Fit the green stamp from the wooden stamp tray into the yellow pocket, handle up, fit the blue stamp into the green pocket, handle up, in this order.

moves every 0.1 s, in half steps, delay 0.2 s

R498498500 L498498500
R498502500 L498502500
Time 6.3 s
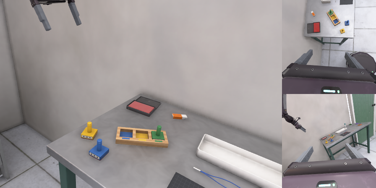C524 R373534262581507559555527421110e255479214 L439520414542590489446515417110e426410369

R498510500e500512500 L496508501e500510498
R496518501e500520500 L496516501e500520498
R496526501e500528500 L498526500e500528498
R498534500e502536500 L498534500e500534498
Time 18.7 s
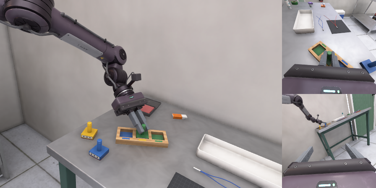C524 R373597262581507559555527421110e255542214 L515587369554556437424499434013e435507370

hold
hold
hold
L493490503
L491476507
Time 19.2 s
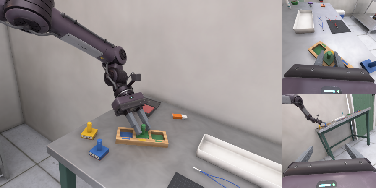C524 R373597262581507559555527421110e255542214 L515587369554556437424499434032e435507370

L486462510
L482448511e496456501
L471450502504506501500e493444503
L454462485510518504500e492446497
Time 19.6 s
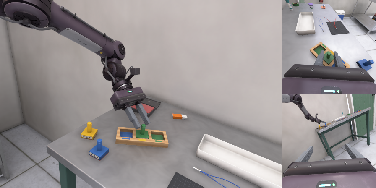C524 R373597262581507559555527421110e255542214 L513582371554556437425499434032e435504369

L440474470513526506513e492450485
L433482463513528506500e491452480
L431490461513528508500e489454478
L431498463515528508500e490460476
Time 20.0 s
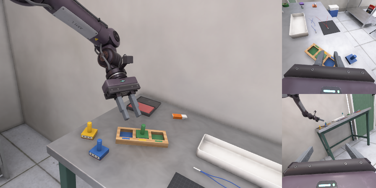C524 R373597262581507559555527421110e255542214 L503574367544562435416502445032e434491368

L433504463515528508500e489464478
L437510466513528508500e489468482
L448510472511524506500e490474486
L461508480507516505500e492482489
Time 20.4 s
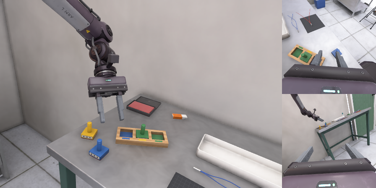C524 R373597262581507559555527421110e255542214 L488574359526571435407501464045e431481363

L476504488506510503500e495490491
hold
L496498499
hold
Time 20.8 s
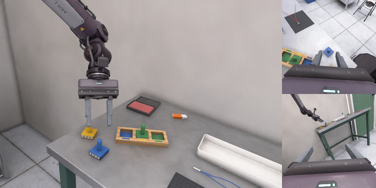C524 R373597262581507559555527421110e255542214 L481576355517575437403500475045e429477360

hold
L501510494500500500487e501502508
L502524488e501504516
L502530484e506512511
L503532482
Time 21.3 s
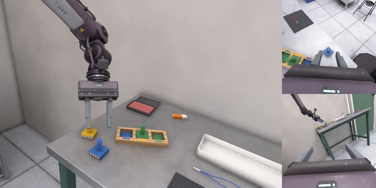C524 R373597262581507559555527421110e255542214 L482579354517576437403500475045e429477362

L503532482
L503528482
L502520484
L502516488
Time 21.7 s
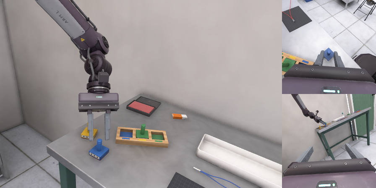C524 R373597262581507559555527421110e255542214 L483586349516576437403500475032e431481361

L499508494
hold
hold
L498498500500500500468
